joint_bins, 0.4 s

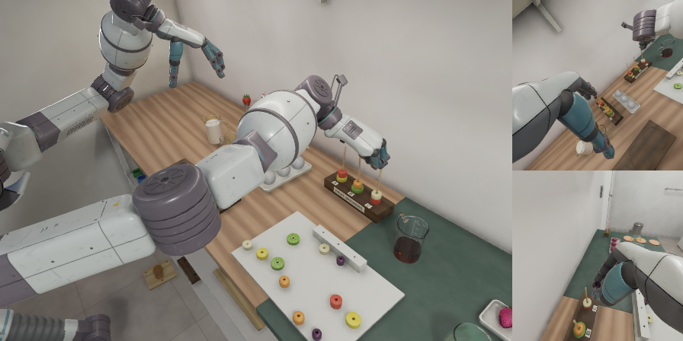R joints 131 11 -100 53 -123 85 -52, 1060 -91 203, 44 12 -89, 25 -97 0, 4, tips 21 41 153, 24 74 155, 9 56 78. L joints 113 50 -38 112 68 -112 45, 689 273 398, 0 0 -100, -100 0 0, 119, tips 22 14 152, 30 -130 154, 6 -130 154. Torso joints 365. Base. Camera 584 -699 756, 19 78 -60, 94 -32 -11

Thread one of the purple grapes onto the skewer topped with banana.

124 114 128 99 128 118 117 0 128 128 128 128 128 128 128 128 128 128 128 128 128 128 128 128 255 128 128 128 128 128 128 128 128 128 128 128 128 128
